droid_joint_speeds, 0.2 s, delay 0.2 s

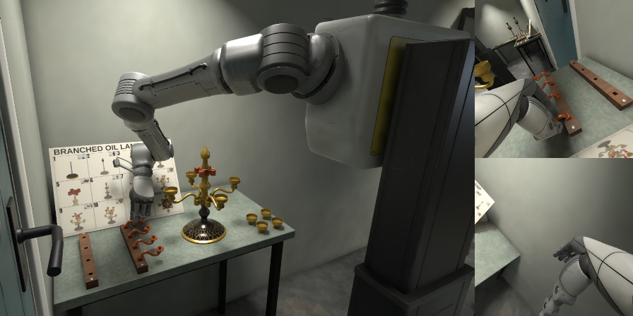R joints 77 72 -50 110 -103 80 -140, 585 -206 488, 0 -6 -100, 96 28 -2, 104, tips 9 -10 133, 25 112 135, 7 113 135, -11 113 131. L joints 62 51 -97 70 101 -87 -143, 540 464 47, 1 24 -97, 100 5 2, 6, tips 16 -35 134, 17 -66 135, 7 -47 80, -11 -43 71. Torso joints 809. Base. Camera -396 589 543, 84 -46 -28, -46 -88 5

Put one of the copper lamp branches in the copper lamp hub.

[0.00, 0.00, 0.00, 0.00, 0.00, 0.00, 0.00, 0.00, 0.000, 0.000, 0.000, 0.000, 0.000, 0.000, 0.000, 0.000, 0.000, 0.000, 0.000, 0.000, 0.00, 0.00, 0.00, 0.00, 0.00, 0.00, 0.00, 1.00, 0.003, -0.017, 0.000, 0.001, 0.015, 0.000, 0.000, 0.000, 0.000, 0.000, 0.000, 0.000, 0.000, 0.000, 0.000, 0.00]
